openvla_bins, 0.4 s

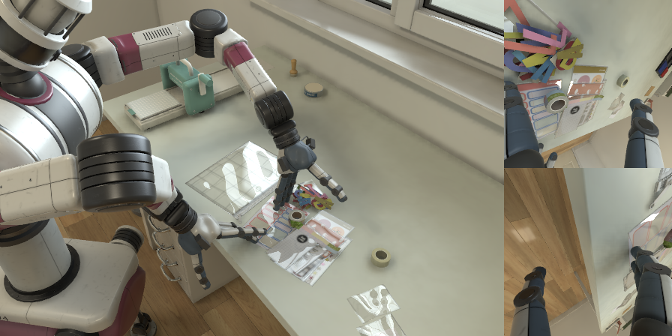R -53 212 1058, 58 64 50, 73 -68 3, 126, tips 0 -76 145, 23 72 147, 0 74 147, -23 103 129. L 147 76 1089, 42 89 16, 69 -20 -70, 126, tips 0 76 145, 23 -102 130, 0 -101 130, -23 -101 130. Camera 835, -3 -76 -65

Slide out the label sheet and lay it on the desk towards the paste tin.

128 128 127 128 128 128 255 128 128 128 128 129 128 128 128 128 128 128 128 129 129 129 128 128 128 255 128 128 128 128 125 125 128 128 128 128 128 128
